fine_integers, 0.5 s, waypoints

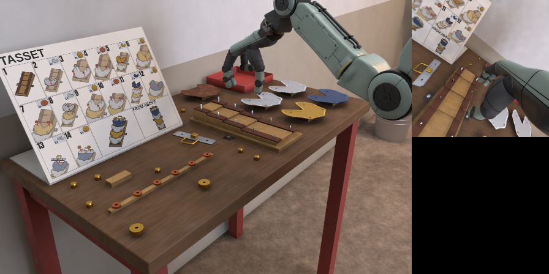R 672 -3 914, -1 1 -100, 99 12 -1, 76, tips 20 9 149, 30 104 150, 8 104 150, -14 48 80. Base. Camera -92 782 1277, 69 -58 -43, -65 -76 -1
67247,-251,91440,-20777,-23440,-7,7588,1964,882,14877,3030,10360,15011,849,10401,14986,-1350,4850,8011,0,0,0

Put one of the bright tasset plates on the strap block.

70207,-14973,87065,-20570,-23783,-17,7616,1966,849,14877,3024,10340,15011,852,10389,14987,-1351,4923,7970,0,0,0
